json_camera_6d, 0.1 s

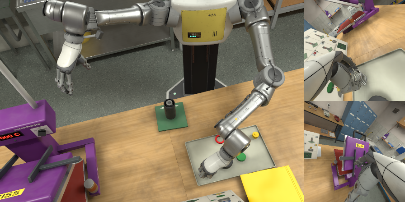R -264 -80 1073, 12 54 83, -54 74 -41, 104, tips 9 -10 133, 25 112 135, 7 113 135, -11 113 131. L 254 305 1286, 12 55 83, 88 -44 16, 33, tips 15 -26 134, 25 -76 136, 7 -74 135, -11 -44 67. Camera 1321, -12 -54 -83
{"right": {"position": [-0.264, -0.080, 1.073], "rotation": [0.837, 0.397, -0.378, -0.535, 0.739, -0.409], "gripper": 0.104, "thumb": [0.009, -0.010, 0.133], "index": [0.025, 0.112, 0.135], "middle": [0.007, 0.113, 0.135], "ring": [-0.011, 0.113, 0.131]}, "left": {"position": [0.254, 0.305, 1.286], "rotation": [-0.455, -0.711, 0.537, 0.882, -0.443, 0.160], "gripper": 0.033, "thumb": [0.015, -0.026, 0.134], "index": [0.025, -0.076, 0.136], "middle": [0.007, -0.074, 0.135], "ring": [-0.011, -0.044, 0.067]}}

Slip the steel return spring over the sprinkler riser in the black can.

{"right": {"position": [-0.265, -0.080, 1.073], "rotation": [0.837, 0.396, -0.378, -0.535, 0.739, -0.409], "gripper": 0.104, "thumb": [0.009, -0.010, 0.133], "index": [0.025, 0.112, 0.135], "middle": [0.007, 0.113, 0.135], "ring": [-0.011, 0.113, 0.131]}, "left": {"position": [0.252, 0.299, 1.279], "rotation": [-0.455, -0.711, 0.537, 0.882, -0.444, 0.160], "gripper": 0.018, "thumb": [0.016, -0.038, 0.131], "index": [0.025, -0.069, 0.134], "middle": [0.007, -0.068, 0.133], "ring": [-0.011, -0.044, 0.065]}}
